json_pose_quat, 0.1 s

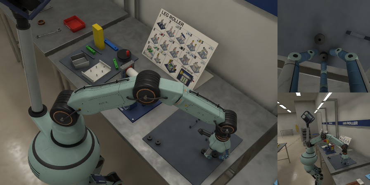R 404 -495 885, 0 0 -100, 98 -20 0, 37, tips 0 -27 146, 23 13 147, -23 13 147. Base. Camera -294 -781 2076, 43 50 -75, 76 -65 0
{"arm": {"position": [0.404, -0.495, 0.885], "rotation": [0.001, 0.774, 0.633, -0.001], "gripper": 0.037, "thumb": [0.000, -0.027, 0.146], "index": [0.023, 0.013, 0.147], "middle": [-0.023, 0.013, 0.147]}, "base": [0.000, 0.000, 0.000]}

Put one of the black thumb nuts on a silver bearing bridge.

{"arm": {"rotation": [0.002, 0.774, 0.633, -0.001], "gripper": 0.026, "thumb": [0.000, -0.019, 0.146], "index": [0.016, 0.009, 0.147], "middle": [-0.016, 0.009, 0.147]}}
